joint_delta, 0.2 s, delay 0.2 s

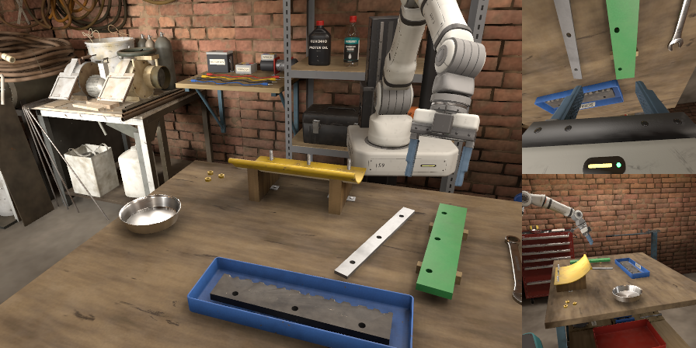R joints 0 27 89 -16 43 36, 706 -38 186, 38 -19 -91, 44 90 0, 80. Torso joints 421. Base. Camera 1431 -272 529, -90 -13 -43, -12 99 -4

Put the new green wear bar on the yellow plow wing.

R503499501501500497500 B498501531
